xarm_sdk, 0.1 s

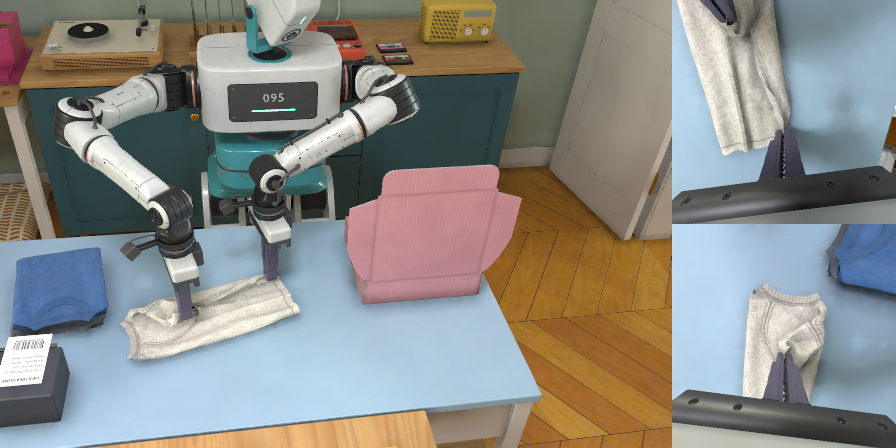R 549 -217 794, 0 1 -100, -97 -25 0, 3. L 446 -37 786, 0 0 -100, -97 -26 0, 3. Base. Camera 1535 -118 1788, -77 15 -62, 16 99 4
right.set_servo_cartesian([548.9, -216.5, 794.5, -179.8, 0.3, -75.3])
right.set_gripper_position(20)
left.set_servo_cartesian([445.9, -37.4, 785.9, 180.0, 0.1, -75.1])
left.set_gripper_position(21)
base.move(0.0, 0.0, 0.0)

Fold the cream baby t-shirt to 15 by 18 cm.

right.set_servo_cartesian([541.0, -219.0, 795.5, -179.9, 0.3, -75.3])
right.set_gripper_position(29)
left.set_servo_cartesian([449.8, -36.1, 785.9, 180.0, 0.1, -75.2])
left.set_gripper_position(94)
